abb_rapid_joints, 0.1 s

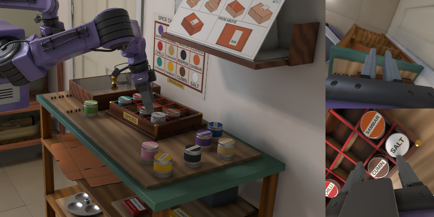R joints 126 45 47 110 -66 -81 122, 527 -242 944, 25 -17 -95, -64 -77 -3, 68. L joints 155 74 28 113 -56 -95 -26, 479 396 1003, 19 7 -98, 98 8 20, 18. Torso joints 728. Base. Camera -349 -1414 1466, 59 73 -35, 79 -61 5
T_ROB_R: MoveAbsJ [126.3,45.2,47.2,110.1,-66.3,-81.1,122.1], vmax, fine, tool0;
T_ROB_R: g_MoveTo 68.2;
T_ROB_L: MoveAbsJ [155.4,73.6,28.2,112.6,-56.0,-94.7,-25.6], vmax, fine, tool0;
T_ROB_L: g_MoveTo 18.0;
Set_torso [727.7];
Set_base [0.0,0.0,0.0];

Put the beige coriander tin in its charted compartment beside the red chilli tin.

T_ROB_R: MoveAbsJ [125.2,60.7,49.3,111.1,-71.9,-76.1,97.7], vmax, fine, tool0;
T_ROB_L: MoveAbsJ [155.4,73.5,28.3,112.6,-56.0,-94.7,-25.5], vmax, fine, tool0;
